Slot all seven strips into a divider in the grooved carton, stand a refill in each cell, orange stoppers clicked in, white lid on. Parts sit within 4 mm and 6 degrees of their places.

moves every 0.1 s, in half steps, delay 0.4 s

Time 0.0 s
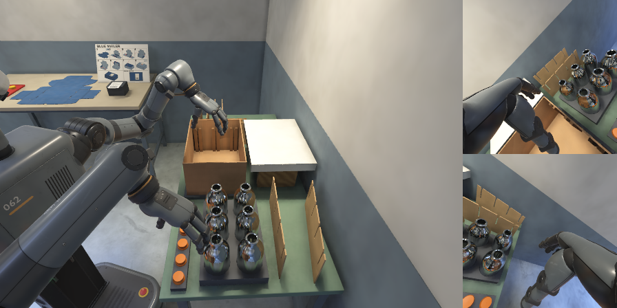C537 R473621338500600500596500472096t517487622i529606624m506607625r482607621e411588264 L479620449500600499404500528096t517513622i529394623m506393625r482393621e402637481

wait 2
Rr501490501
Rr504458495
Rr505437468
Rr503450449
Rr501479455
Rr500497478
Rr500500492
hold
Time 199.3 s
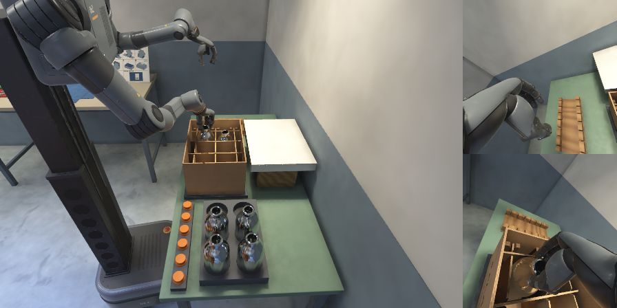C537 R469657509501600500544500590031t517521623i525568625m506569625r486543556e439585403 L470594565500600500421500439044t517484624i526423624m506423625r487460566e363569554

hold
hold
hold
R501504497t501517496i499492498m500491497
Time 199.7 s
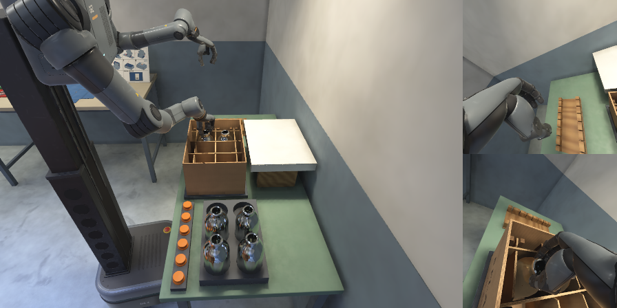C537 R469662510501600500544499590031t517521623i525568625m506569625r486543556e437586405 L470594565500600500421500439044t517484624i526423624m506423625r487460566e362568554

Rt500506499i500497499m500497499
Rt500499500i500501500m500501500
Rt500499500i500501500m500501500
Rt500499500i500502500m500502500
Rt500498500i500503500m500502500
Rt500495500i501507500m500507500r500499502
Rt500496500m500508500r500499505
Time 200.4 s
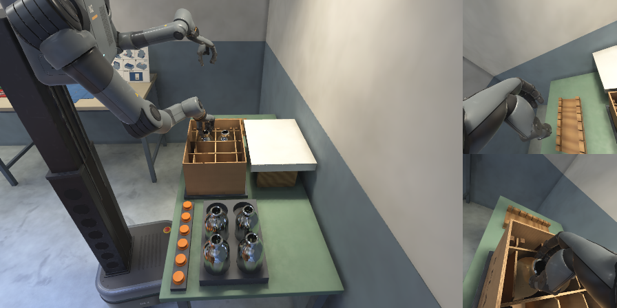C537 R469663509501600500544499590033t517520623i526569625m506570625r486543556e437586405 L470594565500600500421500439044t517484624i526423624m506423625r487460566e362568554

Rt500499500m500507499r500498507
Rm500501499r500498506
Rm500499500r500499505
Rt500501500
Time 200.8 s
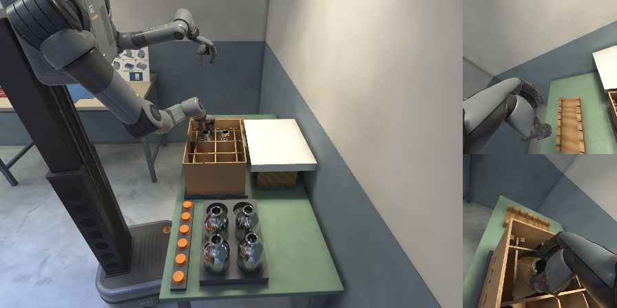C537 R470663509501600500544499590040t517517623i526573625m506573625r486542557e437586405 L470594565500600500421500439044t517484624i526423624m506423625r487460566e363568554

Rm500499500r500500502
Rm500499500
hold
R500496500t500497500i500503500m500503500
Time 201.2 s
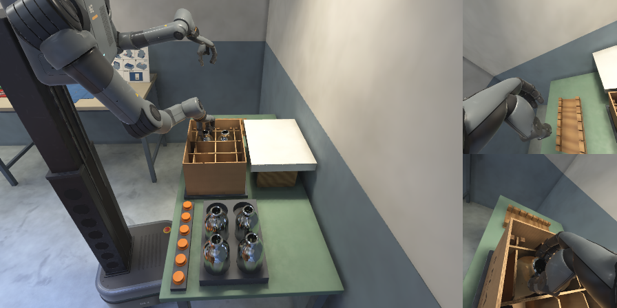C537 R470663509501600500544499590046t517516623i526577625m506578624r487540564e437586405 L470594565500600500421500439044t517484624i526423624m506423625r487460566e362568554

R500480500t500491500i501509500m500509500
R502456499
R502426495500502500500
R504410482499508503500
R509434440499522503500e502506434
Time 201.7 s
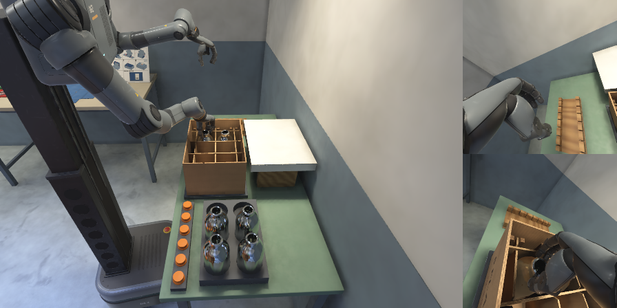C537 R470662509501600500544499590048t517515623i526579625m506579624r487540566e437586405 L470594565500600500421500439044t517484624i526423624m506423625r487460566e362568554

R514468395499536503500
R519490373500544500500
R521498367500548500500
R519502366498548501500e444504412
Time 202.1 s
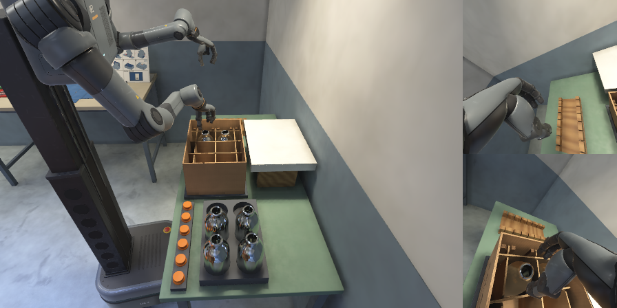C537 R470646506500600500549500587062t517508623i527586625m506586624r487540566e440585399 L470594565500600500421500439044t517484624i526423624m506423625r487460566e362568554

R519504368498548501500
R519504368498548501500
R519504368498548501500
R519502366497548499500e445482434
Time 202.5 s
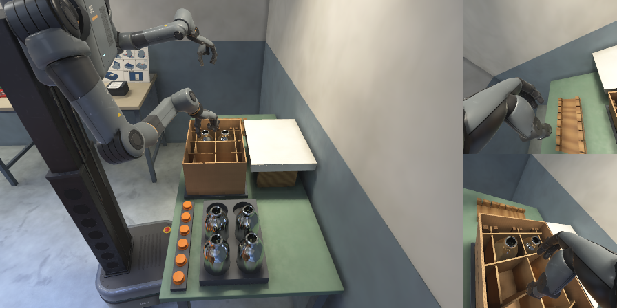C537 R474644480500600501574500567062t517508623i527586625m506586624r487540566e431589379 L470594565500600500421500439044t517484624i526423624m506423625r487460566e363569554

R519502366497546499500
R521502366498546501500
R519504368498548501500
R519502368497548499500e454474459
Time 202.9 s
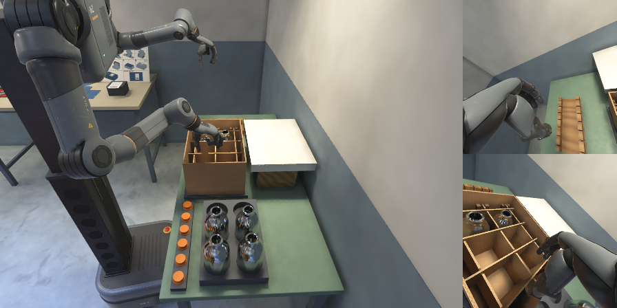C537 R478644452499600501593500537062t517508623i527586625m506586624r487540566e418587362 L470594565500600500421500439044t517484624i526423624m506423625r487460566e363569554

R518502371497546499500e461474463
R519502368498548501500e463476468
R519502373498546501500e466478476
R517504380498542501500e473480482
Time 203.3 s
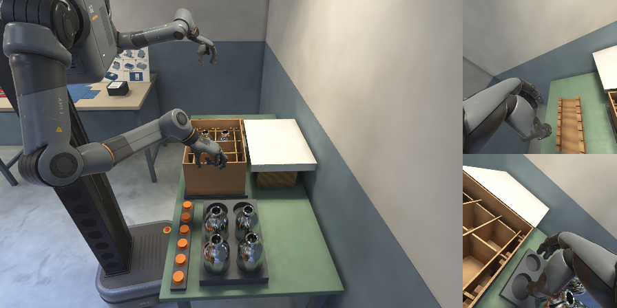C537 R482644423500600501600500503062t517508623i527586625m506586624r487540566e406582350 L470594565500600500421500439044t517484624i526423624m506423625r487460566e363569554

R515508397498538501500e479488488
R508518433497524499500
R504526469497512499500
R500520489
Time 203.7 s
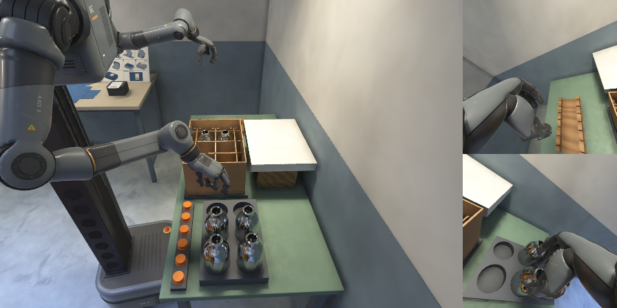C537 R487644396500600501595500470062t517508623i527586625m506586624r487540566e398577343 L470594565500600500421500439044t517484624i526423624m506423625r487460566e363569554

hold
hold
hold
R503514509t500505500i500497500m500497500
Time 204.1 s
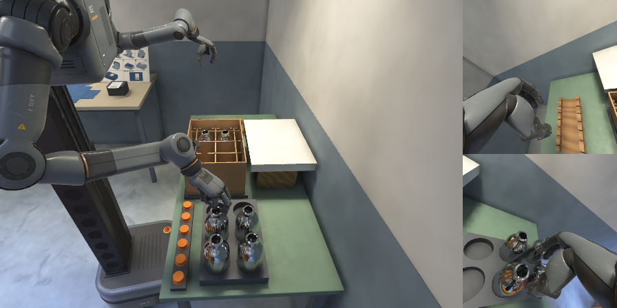C537 R488648383500600500589500455062t517508623i527586625m506586624r487540566e395575342 L470594565500600500421500439044t517484624i526423624m506423625r487460566e363569554

R507530519502498499500t500507500i500495500m500495500
R507546521m500495500
R504552518t500505500i500495500m500495500
R501548510t500504500i500495500m500495500
R501536504i500495500m500495500
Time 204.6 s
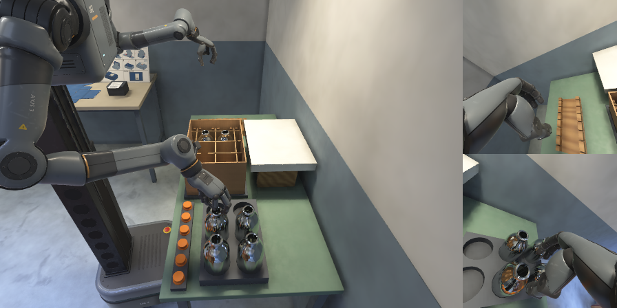C537 R489650384500600500589500455061t517508623i527585625m506585624r487540566e395576343 L470594565500600500421500439044t517484624i526423624m506423625r487460566e363569554

R500520500t500503500i500495500m500495500
Rt500503500i500495500m500495500
Rt500504500i500495500m500495500
Ri500495500m500495500
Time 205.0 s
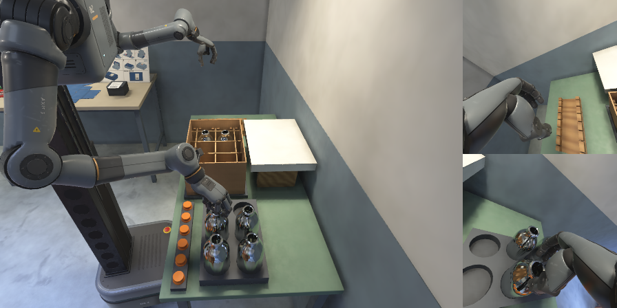C537 R490660387500600500590500456047t517516623i526579625m506579625r487540566e398581348 L470594565500600500421500439044t517484624i526423624m506423625r487460566e363569554

Rt500504500i500495500m500495500
Rt500499500i500495500m500501500
Rt500501500i500499500m500499500
Rt500509499i500497499m500495499r500500499
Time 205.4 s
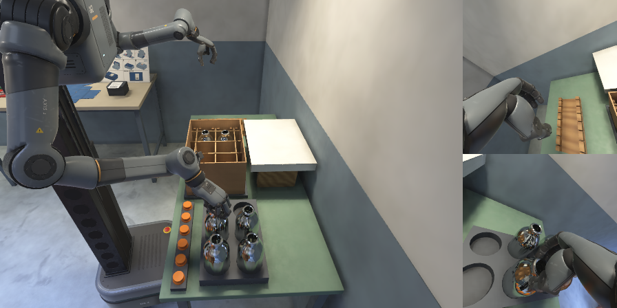C537 R490662387500600500590500456037t517519623i526573625m506572625r487540566e398582350 L470594565500600500421500439044t517484624i526423624m506423625r487460566e363569554

Rt501517496i500494498m500492497r500500497
Rt501514497
Rt501515497i499493498m500492497r500500497
Rr500500497
R500496500r500500497
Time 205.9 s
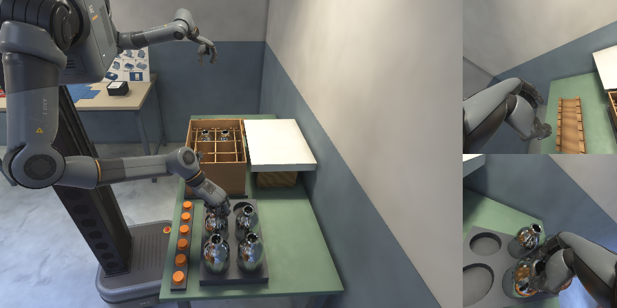C537 R490662387500600500590500456033t517520624i525569625m506570625r487540566e398582349 L470594565500600500421500439044t517484624i526423624m506423625r487460566e363569554

R500484500r500500497e503492490
R500466500e501488485
R501444502r500501498e498486482
R503428508500498500500t502517496i499493498m500491497r500501498e497486480 L498500501
R506416530500492500500t502519495i499491498m500490497e508490487
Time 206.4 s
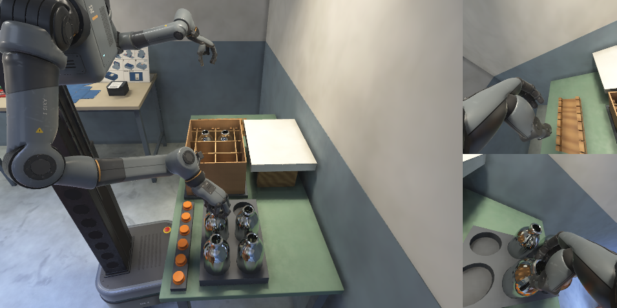C537 R490662387500600500590500456031t517521623i525568624m506570624r487540561e398581349 L470594565500600500421500439044t517484624i526423624m506423625r487460566e363569554

R510408554500484500500t502521495m500489497r500501499e521496493
R516402571500480500500i499490498r500501499e536500500
R516400577499478503500m500489496r500501499e545506508
R518396581500478500500r500501499e554508515
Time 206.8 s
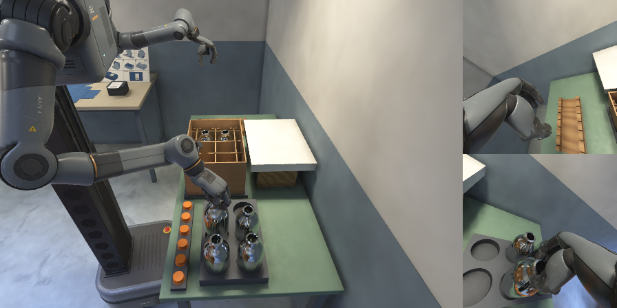C537 R490649389500600501590500457031t517522623i525568624m506570624r487541558e397579346 L470594565500600500421500439044t517484624i526423624m506423625r487460566e362569554

R516400581500478500500e560510521
R512410587501474502500e566512530
R505422598501470502500e568514537
R497450611500466500500e565514545
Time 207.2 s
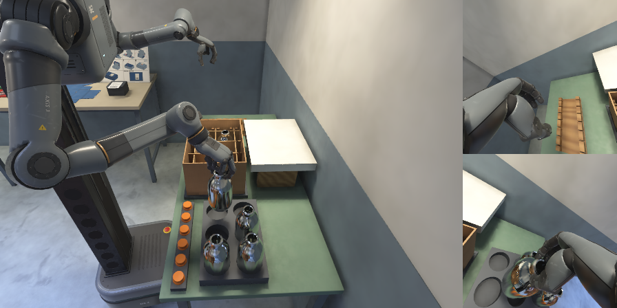C537 R493628404500600500596500471031t517522623i525568625m506570625r487542557e404578345 L470594565500600500421500439044t517484624i526423624m506423625r487460566e362569554

R488478623500460500500e561514553
R489492627502460499500e558514558
R494496629503460501500e559510566
R501498629503460501500e561504572
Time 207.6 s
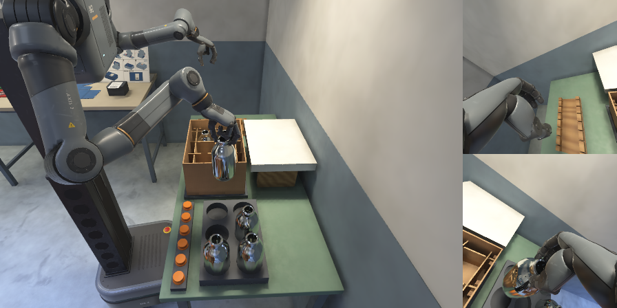C537 R495610424500600500600500491031t517522623i525568625m506570625r486543556e418581351 L470594565500600500421500439044t517484624i526423624m506423625r487460566e362568554

R505500630502460499500e560498574
R506500621502464499500
R506498608503468501500
R504500590503472501500
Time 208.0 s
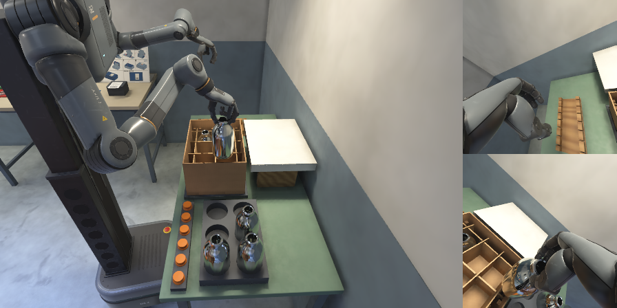C537 R493608452500600500598500521031t517522623i525568625m506570625r486543556e431584364 L470594565500600500421500439044t517484624i526423624m506423625r487460566e362569554

R504498571502478499500
R503498550502484499500
R502498531502490499500
R501500515
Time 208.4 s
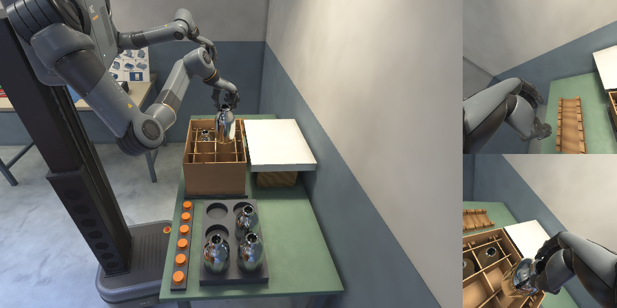C537 R495609477499600499589501546031t517522623i525568625m506570625r486543556e443583380 L470594565500600500421500439044t517484624i526423624m506423625r487460566e362569554

hold
R499498498502500499500
R499498498
hold
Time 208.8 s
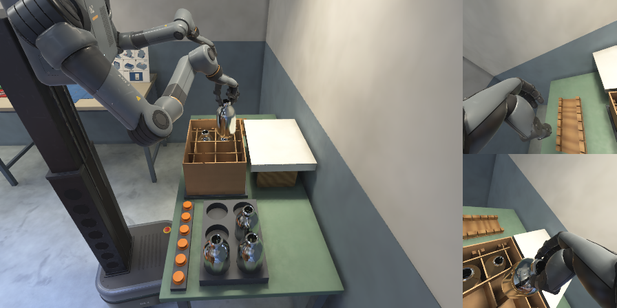C537 R495609487500600499583500555031t517522623i525568625m506570625r486543556e448581388 L470594565500600500421500439044t517484624i526423624m506423625r487460566e362569554

R500502500
R501516502
R499534503
R497554503
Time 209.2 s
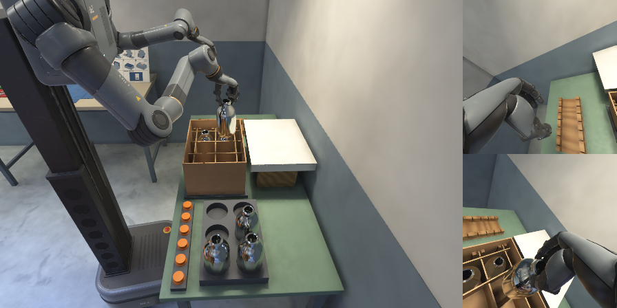C537 R495609487500600500583500555031t517522623i525568625m506570625r486543556e447581388 L470594565500600500421500439044t517484624i526423624m506423625r487460566e362569554

R496568501498500501500e491506499
R498572501
R500568500
R500570500
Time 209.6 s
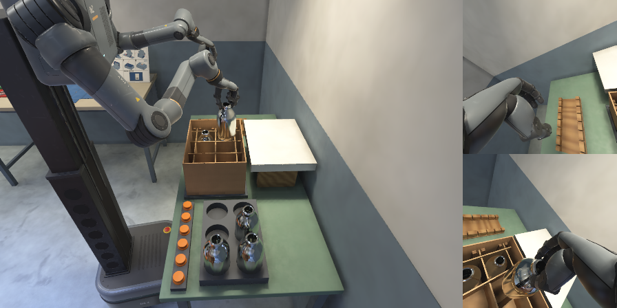C537 R495614487500600500583500555031t517522623i525568625m506570625r486543556e446582388 L470594565500600500421500439044t517484624i526423624m506423625r487460566e362569554

R499576498
R497588499
R498594501
R498586501
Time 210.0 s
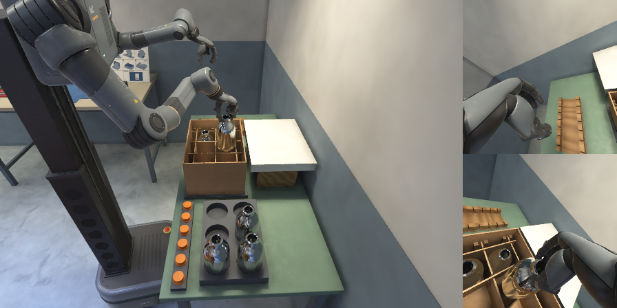C537 R495630487500600499583501555031t517522623i525568625m506570625r486543556e444583389 L470594565500600500421500439044t517484624i526423624m506423625r487460566e362569554

R497572499e493504517
R497554499
R501538497
R500528500
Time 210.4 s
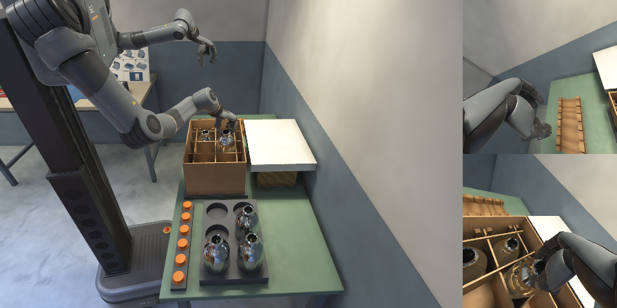C537 R495649487499600499583501555031t517522623i525568625m506570625r486543556e440586392 L470594565500600500421500439044t517484624i526423624m506423625r487460566e362569554

R498522501
R498512501
R499504498
hold
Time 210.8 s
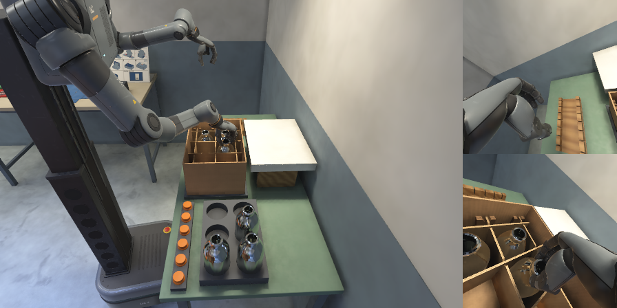C537 R496661487500600499583501555031t517522623i525568625m506570625r486543556e439586395 L470594565500600500421500439044t517484624i526423624m506423625r487460566e362569554

hold
Rt502516496i499493498m500492497
Rt501505499i500498499m500497499
Rt500499500i500501500m500501500
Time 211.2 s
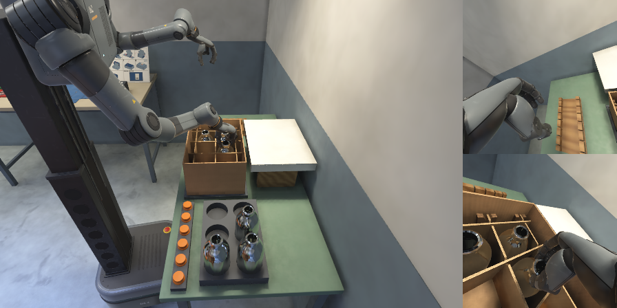C537 R495662487500600500583500555031t517522623i525568625m506570624r486543556e438587397 L470594565500600500421500439044t517484624i526423624m506423625r487460566e362569554

R499504498t500499500i500501500
Rt500499500i500502500m500502500
Rt500498500i500502500m500502500
Rt500495500i501507500m500506500r500499502
Rm500507500r500499505
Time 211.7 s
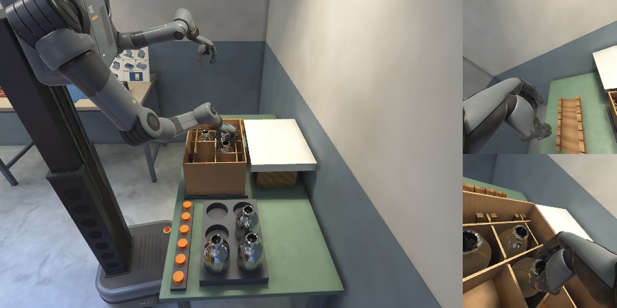C537 R495663487500600500583500555034t517520623i526569624m506571624r486543556e438587396 L470594565500600500421500439044t517484624i526423624m506423625r487460566e362569554

Rt500499500m500506500r500498506
Ri500502500r500498506
Rm500499500r500499505
hold
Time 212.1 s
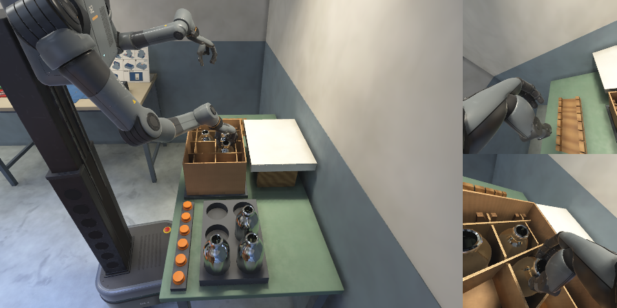C537 R495663487500600499583500555042t517516623i526574625m506575624r487542557e438587397 L470594565500600500421500439044t517484624i526423624m506423625r487460566e362569554

Rr500500502
hold
Rr500500501
hold
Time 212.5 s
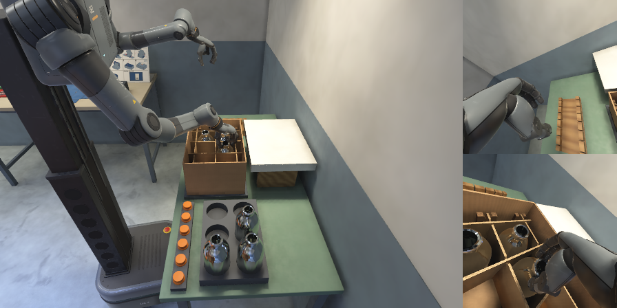C537 R495663487500600499583501555045t517516623i526577624m506578624r487540565e438587396 L470594565500600500421500439044t517484624i526423624m506423625r487460566e362569554

hold
hold
R500496500t500499500i500501500m500501500
R500480500t500494500i501507500m500506500
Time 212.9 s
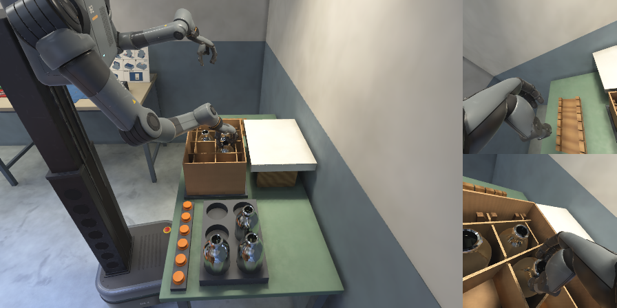C537 R495663487500600499583500555044t517516623i526577624m506577624r487540566e438587396 L470594565500600500421500439044t517484624i526423624m506423625r487460566e362569554

R501456497t500491500i501509500m500509500
R503426490500502500500
R505410477500506500500e512494456
R514434436500518500500e498496439
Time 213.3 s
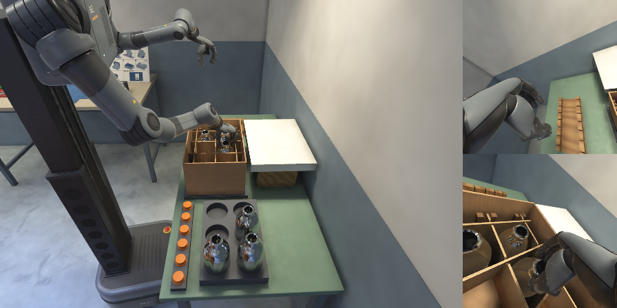C537 R495662487500600499583500555046t517516623i526578625m506578624r487540567e438587396 L470594565500600500421500439044t517484624i526423624m506423625r487460566e362569554

R522468395500532500500e479502427
R527490372500538500500e466504421
R529498367500540500500e463502426
R529502365498540501500e463496432
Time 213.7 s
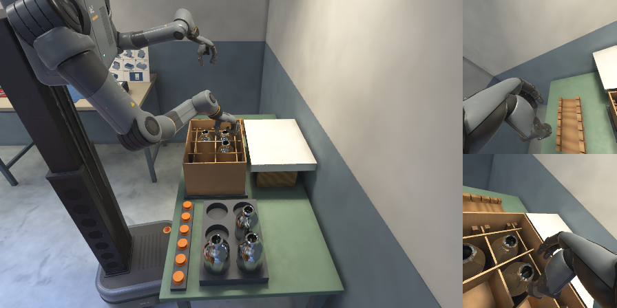C537 R496646484500600500585500552062t517508623i527586624m506586624r487540567e439586390 L470594565500600500421500439044t517484624i526423624m506423625r487460566e362569554

R528502367498540501500e465492436
R528502369498538501500
R526502370498538501500
R526502368498540501500
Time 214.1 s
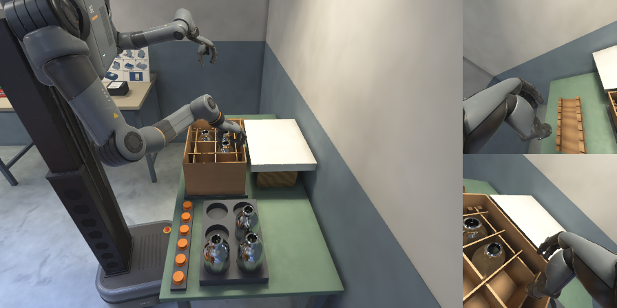C537 R502644457500600501596500527062t517508623i527586624m506586624r487540567e433586374 L470594565500600500421500439044t517484624i526423624m506423625r487460566e362569554

R526504368498540501500e474484456
R526506370499538498500e480482460
R527510372499538498500e480486467
R525514383498534501500
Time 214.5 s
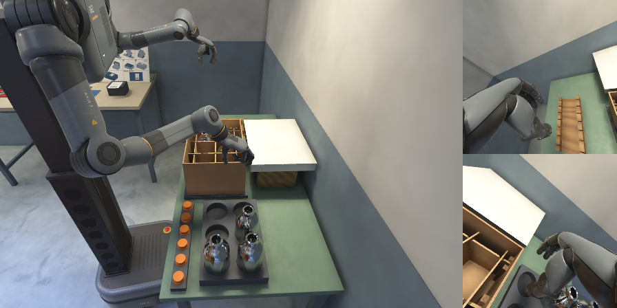C537 R507644428500600500600500498062t517508623i527586624m506586624r487540567e425584361 L470594565500600500421500439044t517484624i526423624m506423625r487460566e362569554

R522514399498530501500
R517512426498522501500
R510510450497516499500
R505504477499508498500
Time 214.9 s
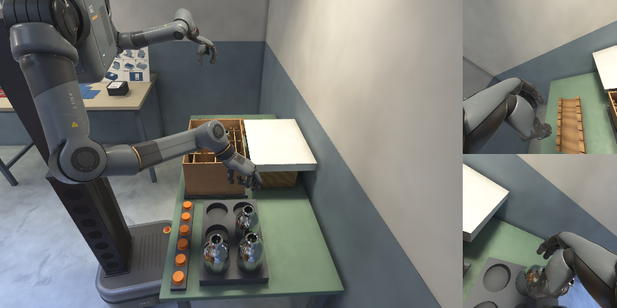C537 R513646400500600501595500469062t517508623i527586624m506586624r487540567e420581352 L470594565500600500421500439044t517484624i526423624m506423625r487460566e362569554

hold
hold
hold
hold
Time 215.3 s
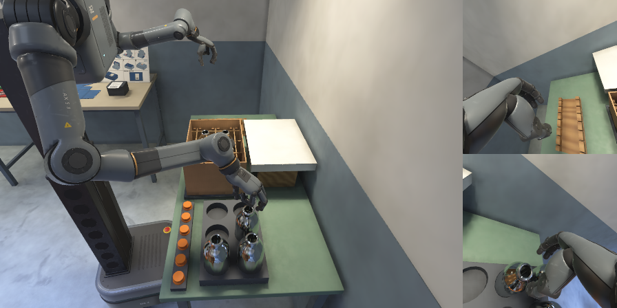C537 R516648386500600500589500455062t517508623i527586624m506586624r487540567e418580350 L470594565500600500421500439044t517484624i526423624m506423625r487460566e362569554

R503514508t500507500i499494500m500495500
R505532513
R505546513m500495500
R504552511498498501500t500504500i500495500m500495500e514508521
R503546508t500504500i500495500m500495500
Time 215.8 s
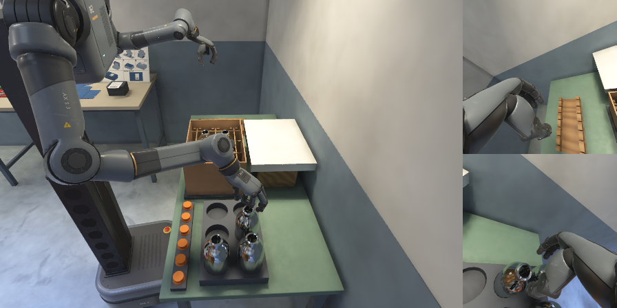C537 R516649386500600500589500455062t517508623i527586624m506586624r487540567e418580350 L470594565500600500421500439044t517484624i526423624m506423625r487460566e362569554

R501534502500500500500i500495500m500495500
R498518501t500504500i500495500m500495500
Ri500495500m500496500
Rt500504500i500495500m500495500
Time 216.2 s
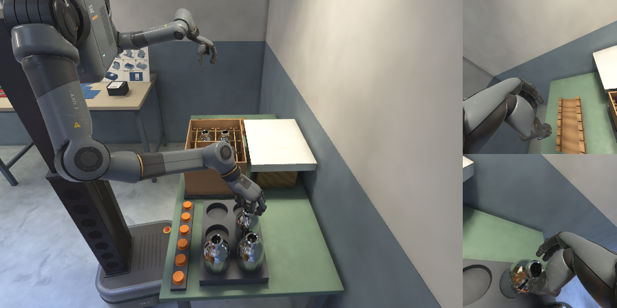C537 R517659389500600499590500456047t517515623i526578625m506579624r487540567e420583355 L470594565500600500421500439044t517484624i526423624m506423625r487460566e362568554

Rt500504500i500495500m500496500
Rt500504500i500495500m500495500
Ri500499500m500499500
Rt501512498i500496499m500496499r500500498
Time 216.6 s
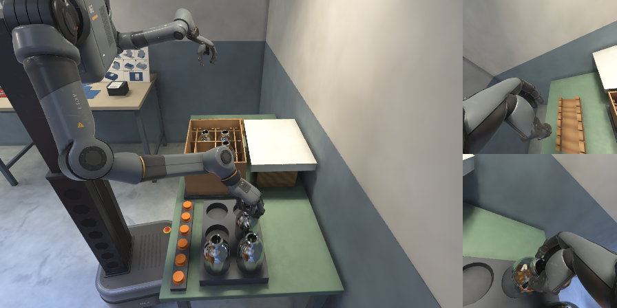C537 R517662389500600500590500456037t517519623i526572625m506573624r487540567e421583357 L470594565500600500421500439044t517484624i526423624m506423625r487460566e362568554

Rt502521495i499492498m500492497r500500497
Rt502521494i499490497m500490496r500500497
R500500500t502522494i499487497m500488496r500500497
Rr500500497
Rr500500497
R500498500r500500497
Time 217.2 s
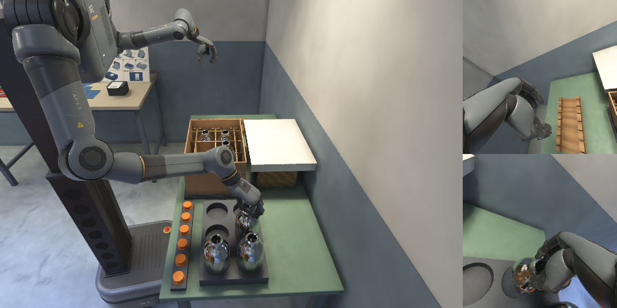C537 R517662389500600500590500456031t517523623i526570625m506571625r487540564e421583356 L470594565500600500421500439044t517484624i526423624m506423625r487460566e362568554

R500484500
R500464500r500501497
R499442503
R495424510500498500500
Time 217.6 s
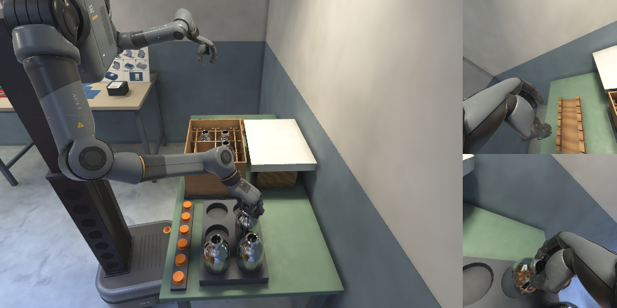C537 R517662389500600500590500456031t517522623i526569625m506570624r487540561e421583356 L470594565500600500421500439044t517484624i526423624m506423625r487460566e362568554

R485412531500490500500r500501499e496484472
R476402553500482500500e499482473
R468398566500480500500e500486481
R464396574500478500500e505490490
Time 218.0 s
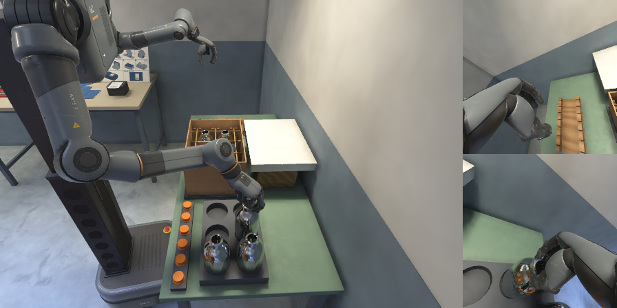C537 R517653389500600500590500456031t517522623i525569625m506570624r487541557e420582354 L470594565500600500421500439044t517484624i526423624m506423625r487460566e362568554

R461402583501474502500e514494497
R459408589501472502500e522498507
R455420596501470502500e527504516
R450434606500468500500e533508527
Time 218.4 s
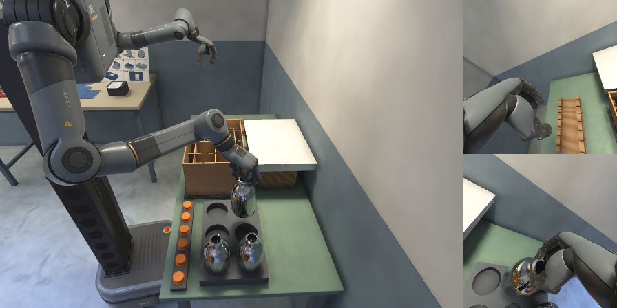C537 R512632400501600500595499467031t517522623i525569625m506570624r487542557e419579349 L470594565500600500421500439044t517484624i526423624m506423625r487460566e362568554

R447452614500464500500
R444470619501462502500
R443484622501462502500
R442494620500464500500
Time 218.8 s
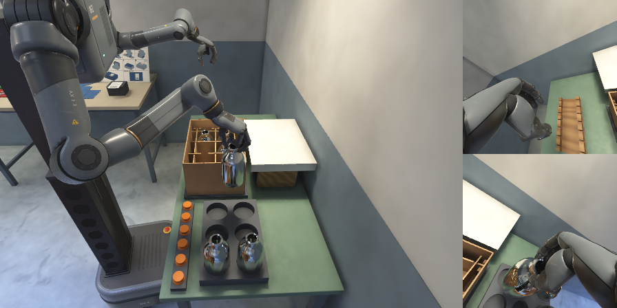C537 R502614420500600500599500488031t517522623i525569625m506570624r487542557e422579350 L470594565500600500421500439044t517484624i526423624m506423625r487460566e362568554

R442498620500462500500e533512558
R444498617503462501500e536508561
R446498612503466501500e531508563
R449498603503468501500
